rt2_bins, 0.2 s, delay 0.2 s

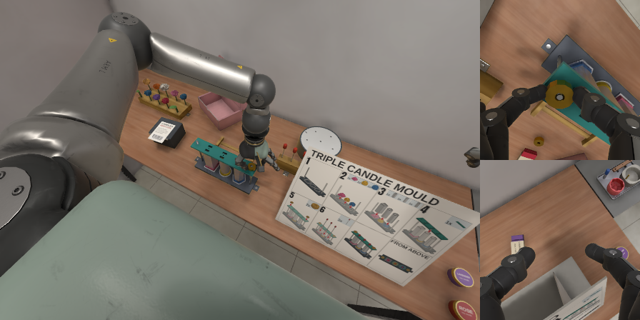R 601 -378 1133, 48 -33 -81, -50 -87 6, 52, tips 0 -36 145, 23 103 129, 0 34 146, -23 103 129. L 462 175 938, 0 0 -100, -59 81 0, 23, tips 0 21 144, 23 -89 140, 0 -20 146, -23 -87 140. Base. Head 29 56. Camera 117 34 1533, 49 27 -83, 48 -88 0

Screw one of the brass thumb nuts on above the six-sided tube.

0 128 128 128 128 128 128 148 128 128 128 128 128 128 128 128 128 128 128 128 128 128 128 127 128 48 238 128 128 128 128 128 128 128 128 128 128 128 128 128 128 128 128 128
